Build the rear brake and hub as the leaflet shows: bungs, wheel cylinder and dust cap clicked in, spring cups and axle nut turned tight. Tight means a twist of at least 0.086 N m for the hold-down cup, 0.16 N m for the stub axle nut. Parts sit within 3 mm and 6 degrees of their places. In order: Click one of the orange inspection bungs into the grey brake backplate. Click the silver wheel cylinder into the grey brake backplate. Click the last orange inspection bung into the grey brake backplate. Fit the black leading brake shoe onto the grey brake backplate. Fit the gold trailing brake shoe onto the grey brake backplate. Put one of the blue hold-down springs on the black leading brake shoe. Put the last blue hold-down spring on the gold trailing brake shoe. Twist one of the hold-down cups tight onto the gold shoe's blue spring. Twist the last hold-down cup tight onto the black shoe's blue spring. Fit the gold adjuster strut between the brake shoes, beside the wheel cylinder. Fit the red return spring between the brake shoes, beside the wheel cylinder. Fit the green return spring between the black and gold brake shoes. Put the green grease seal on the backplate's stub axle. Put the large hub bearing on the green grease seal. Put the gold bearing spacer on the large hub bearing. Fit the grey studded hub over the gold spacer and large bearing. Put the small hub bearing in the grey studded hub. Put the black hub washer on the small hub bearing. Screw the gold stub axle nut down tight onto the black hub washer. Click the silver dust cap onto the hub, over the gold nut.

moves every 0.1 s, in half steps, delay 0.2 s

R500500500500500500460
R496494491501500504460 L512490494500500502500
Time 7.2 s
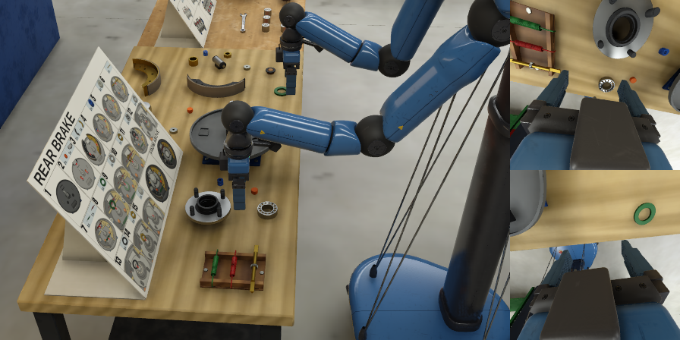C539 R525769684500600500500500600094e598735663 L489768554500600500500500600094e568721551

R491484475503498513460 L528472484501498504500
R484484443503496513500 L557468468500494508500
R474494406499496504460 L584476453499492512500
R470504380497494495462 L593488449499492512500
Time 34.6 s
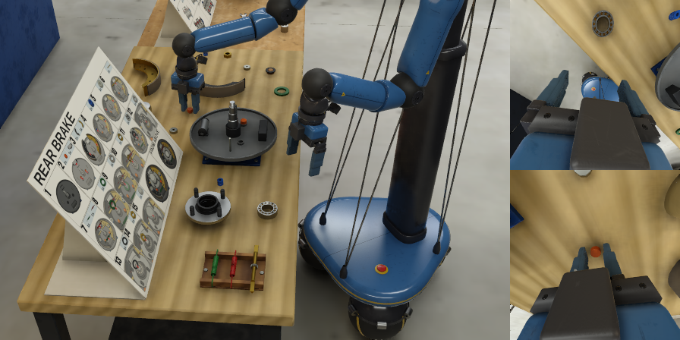C539 R445794687500600500405500532031e519718713 L529765580488599493449500586094e600735623

R502500500500500500469
hold
hold
hold
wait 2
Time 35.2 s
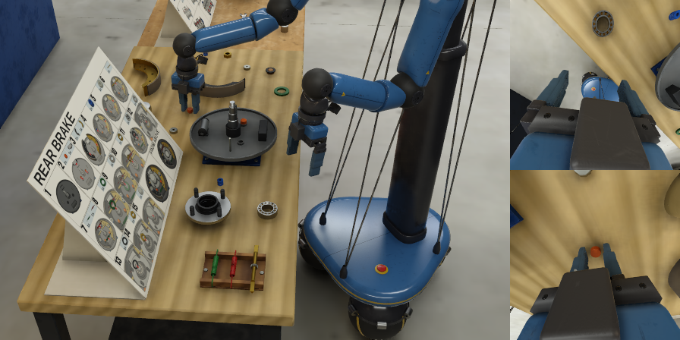C539 R445794687500600500405500532031e520719713 L529765580488599493449500586094e600735623

R500500500
hold
hold
R500488500
R499474494
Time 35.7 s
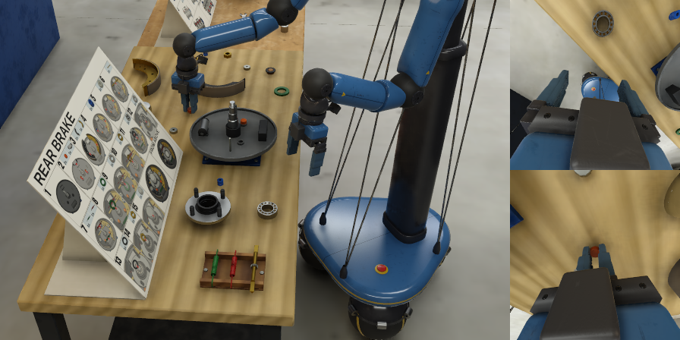C539 R445794687500600500405500532016e520718713 L529765580488599493449500586094e600735623

R491460465
R486452433
R485450404
R489454387
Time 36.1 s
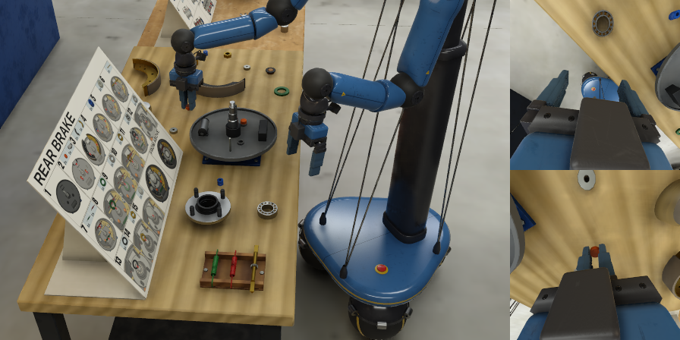C539 R444787682499600500405500532016e519718712 L529764580488599493449500586094e600735623

R501452379
R518450383
R537448390
R558450398
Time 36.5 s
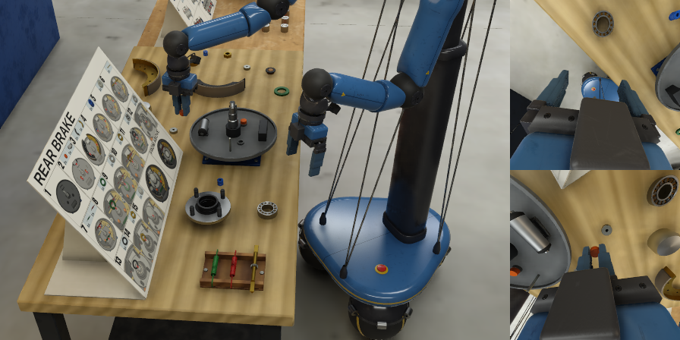C539 R443777658500600500405500532016e512706698 L529765580488599493449500586094e600735623

R580464411
R599484426
R611500443
R614508460
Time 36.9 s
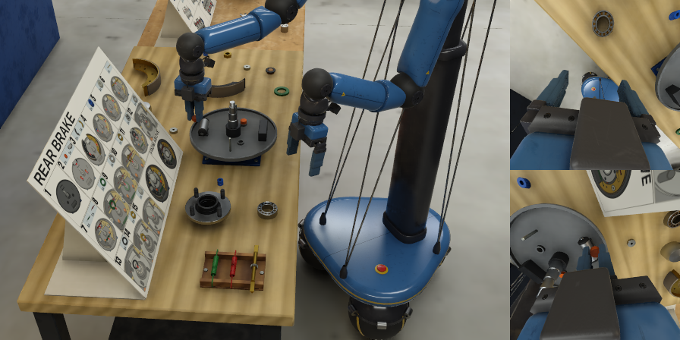C539 R457768636499600500405499533016e518705688 L529765580488599493449500586094e600735623

R604510476500500498500
R587510487
R561516493
R537522498
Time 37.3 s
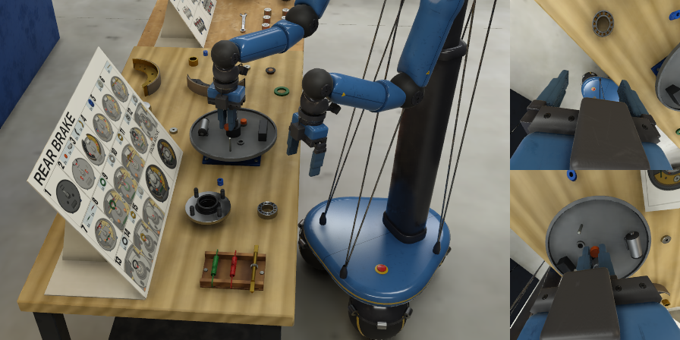C539 R481769628499600500405499533016e533716687 L529765580488599493449500586094e600735623

R516520500
R504514499
hold
hold
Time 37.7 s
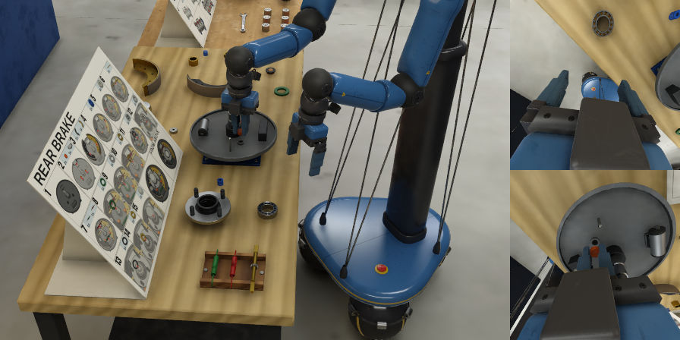C539 R488773627500600500405500533016e538720689 L529765580488599493449500586094e600735623

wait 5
R500500500
hold
hold
R500514500
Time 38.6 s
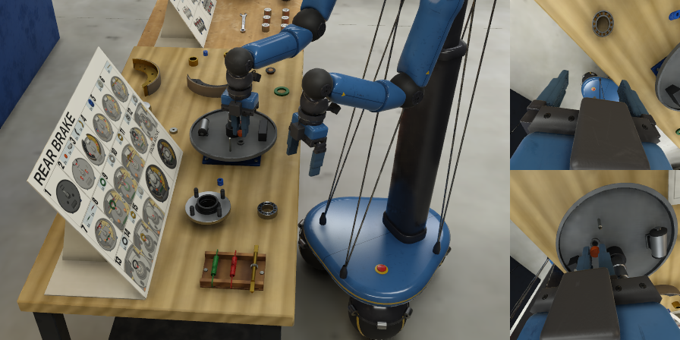C539 R488774627500600500405500532016e538720689 L529765580488599493449500586094e600735623

R498526498
R498520498
R500508500
R502508500
